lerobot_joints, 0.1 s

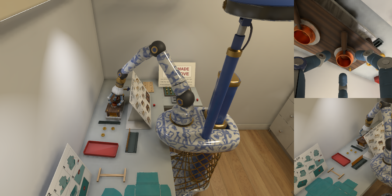R joints 48 39 22 103 1 28 -126, 538 -219 125, 30 10 -95, -6 99 8, 54, tips 0 -35 147, 30 17 147, -31 17 147. Torso joints 578. Base. Camera 308 827 993, -1 -78 -62, -100 1 1
{"j1.pos": 47.6, "j2.pos": 38.8, "j3.pos": 21.7, "j4.pos": 102.5, "j5.pos": 1.2, "j6.pos": 28.3, "j7.pos": -125.6, "grip.pos": 38, "thumb_x.pos": 0.0, "thumb_y.pos": -34.7, "thumb_z.pos": 146.9, "index_x.pos": 30.0, "index_y.pos": 17.2, "index_z.pos": 147.0, "middle_x.pos": -30.5, "middle_y.pos": 17.5, "middle_z.pos": 146.7, "t1.pos": 577.8, "forward.pos": 0.0, "left.pos": 0.0, "turn_left.pos": 0.0}

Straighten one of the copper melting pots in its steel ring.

{"j1.pos": 47.2, "j2.pos": 39.4, "j3.pos": 21.5, "j4.pos": 102.5, "j5.pos": 1.1, "j6.pos": 27.7, "j7.pos": -125.3, "grip.pos": 38, "thumb_x.pos": 0.0, "thumb_y.pos": -34.8, "thumb_z.pos": 146.9, "index_x.pos": 30.0, "index_y.pos": 17.3, "index_z.pos": 147.0, "middle_x.pos": -30.8, "middle_y.pos": 17.6, "middle_z.pos": 146.8, "t1.pos": 577.8, "forward.pos": 0.1, "left.pos": 0.0, "turn_left.pos": 0.0}
